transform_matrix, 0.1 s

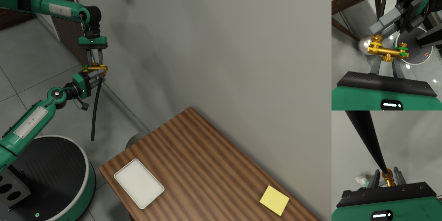R 475 -152 128, 99 9 -8, -9 10 -99, 41. L 492 -72 127, -28 -34 -90, -78 63 0, 33. Camera 183 -947 891, 39 48 -78, 77 -63 0
right matrix: 0.081 -0.091 0.993 0.475 -0.991 0.096 0.089 -0.152 -0.104 -0.991 -0.083 0.128; gripper: 0.041
left matrix: -0.566 -0.776 -0.277 0.492 -0.698 0.630 -0.340 -0.072 0.438 0.001 -0.899 0.127; gripper: 0.033

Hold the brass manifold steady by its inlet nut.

right matrix: 0.080 -0.160 0.984 0.475 -0.983 0.150 0.104 -0.152 -0.164 -0.976 -0.145 0.127
left matrix: -0.565 -0.776 -0.280 0.492 -0.696 0.630 -0.344 -0.072 0.443 0.000 -0.896 0.128; gripper: 0.017
